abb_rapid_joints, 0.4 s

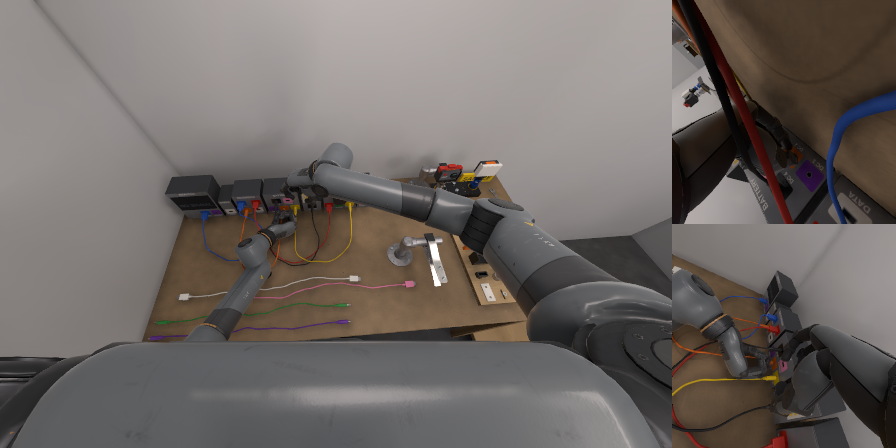R joints 53 25 -67 87 57 -46 5, 563 112 981, 0 7 -100, 44 90 6, 19, tips 17 22 108, 26 70 110, 6 44 75, -13 40 67. L joints -2 15 -19 69 -50 15 -43, 597 195 853, 97 17 -16, -10 93 36, 0, tips 21 -32 125, 24 -50 118, 6 -43 117, -12 -33 68. Torso joints 807. Base. Head 0 58. Camera 117 -1 1548, 53 0 -85, 0 -100 0
T_ROB_R: MoveAbsJ [53.0,25.2,-66.8,87.3,56.6,-45.8,5.0], vmax, fine, tool0;
T_ROB_R: g_MoveTo 18.6;
T_ROB_R: Set_thumb [17.2,22.1,107.6];
T_ROB_R: Set_index [26.1,70.4,109.5];
T_ROB_R: Set_middle [5.6,43.9,74.7];
T_ROB_R: Set_ring [-13.1,40.1,66.7];
T_ROB_L: MoveAbsJ [-2.1,14.9,-18.8,68.8,-49.6,15.4,-42.8], vmax, fine, tool0;
T_ROB_L: g_MoveTo 0.0;
T_ROB_L: Set_thumb [20.5,-32.5,124.7];
T_ROB_L: Set_index [23.9,-49.6,118.1];
T_ROB_L: Set_middle [5.6,-43.0,116.9];
T_ROB_L: Set_ring [-12.4,-32.6,67.8];
Set_torso [807.5];
Set_base [0.0,0.0,0.0];
Set_head [-0.1,58.1];

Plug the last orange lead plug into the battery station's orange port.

T_ROB_R: MoveAbsJ [53.3,24.8,-66.8,86.2,57.4,-45.5,4.2], vmax, fine, tool0;
T_ROB_R: g_MoveTo 18.7;
T_ROB_R: Set_thumb [17.6,21.4,107.6];
T_ROB_R: Set_index [25.8,70.5,109.5];
T_ROB_R: Set_middle [5.6,44.0,74.7];
T_ROB_R: Set_ring [-13.3,40.8,66.0];
T_ROB_L: MoveAbsJ [0.5,14.8,-18.7,66.1,-49.1,15.6,-42.7], vmax, fine, tool0;
T_ROB_L: Set_thumb [20.5,-55.5,116.7];
T_ROB_L: Set_index [23.2,-40.2,113.2];
T_ROB_L: Set_middle [5.6,-54.0,122.9];
T_ROB_L: Set_ring [-12.6,-32.6,67.9];
Set_base [0.1,0.0,0.0];
